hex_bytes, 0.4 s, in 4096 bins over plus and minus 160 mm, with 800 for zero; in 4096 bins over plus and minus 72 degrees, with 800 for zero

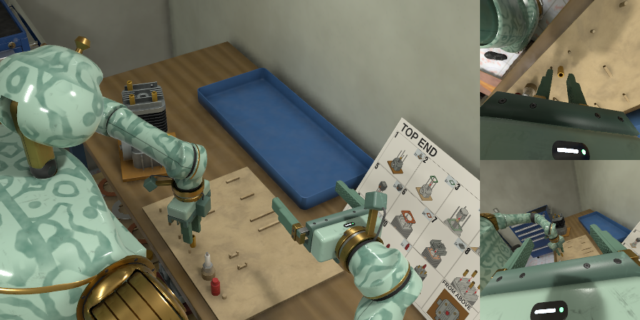R 110 720 770, -44 7 90, 90 9 43, 110. L -115 1053 1014, 0 100 0, 42 0 91, 28. Base. Camera 1109, 0 64 77, 100 1 0

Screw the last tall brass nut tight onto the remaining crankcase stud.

8008008008008008000008068078AC800800800BE8800800800
